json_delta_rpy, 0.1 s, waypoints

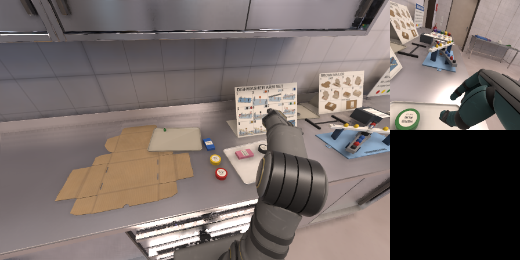R 427 -375 145, 41 -31 -86, -38 -91 14, 13, tips 13 21 104, 13 58 106, 5 36 62. Base. Camera 25 142 564, 78 -16 -61, -20 -98 0

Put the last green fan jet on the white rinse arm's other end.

{"arm": {"position": {"x": -0.1, "y": 0.0, "z": 0.0}, "rotation": {"roll": -0.4, "pitch": -0.1, "yaw": 0.0}, "thumb": {"thumb_x": 0.1, "thumb_y": -0.3, "thumb_z": 0.0}, "index": {"index_x": -0.1, "index_y": 0.5, "index_z": 0.1}, "middle": {"middle_x": -0.1, "middle_y": 0.0, "middle_z": -0.6}}, "base": {"forward": 3.7, "left": 76.7, "turn_left": 0.0}}
